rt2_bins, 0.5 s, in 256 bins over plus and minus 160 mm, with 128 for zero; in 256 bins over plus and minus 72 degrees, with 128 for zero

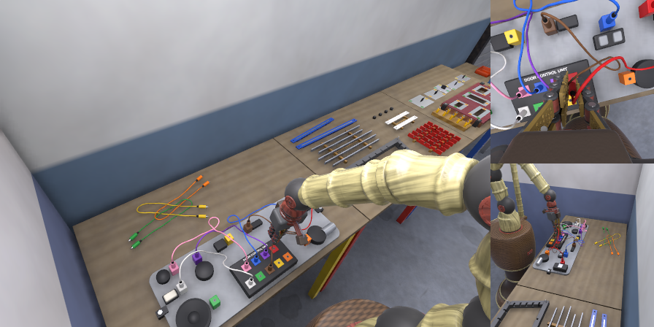R 427 83 948, 18 0 -98, 2 -100 0, 12. Base. Camera 31 411 1755, 64 -31 -70, -38 -92 6

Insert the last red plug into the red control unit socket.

0 132 128 118 128 141 128 242 128 128 128
